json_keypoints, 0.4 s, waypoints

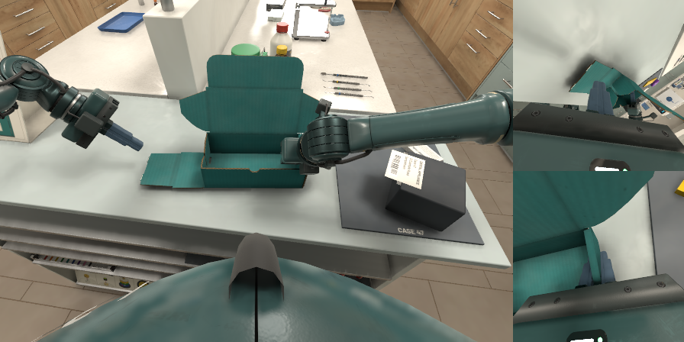R 502 -103 924, 57 5 -82, 1 -100 -5, 9. L 502 273 974, 2 -64 -77, 48 -67 57, 0. Base. Head 0 50. Camera 106 0 1349, 64 0 -77, 0 -100 0
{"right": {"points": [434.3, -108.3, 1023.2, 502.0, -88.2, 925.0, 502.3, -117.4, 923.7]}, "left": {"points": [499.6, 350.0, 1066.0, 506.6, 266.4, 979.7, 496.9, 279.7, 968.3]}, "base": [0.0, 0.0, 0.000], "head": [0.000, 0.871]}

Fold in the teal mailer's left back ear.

{"right": {"points": [434.5, -117.0, 1022.7, 501.9, -91.1, 925.9, 502.5, -117.8, 922.9]}, "left": {"points": [468.0, 360.4, 1048.5, 485.0, 287.6, 954.0, 482.2, 305.3, 942.3]}, "base": [0.0, 0.2, 0.000]}
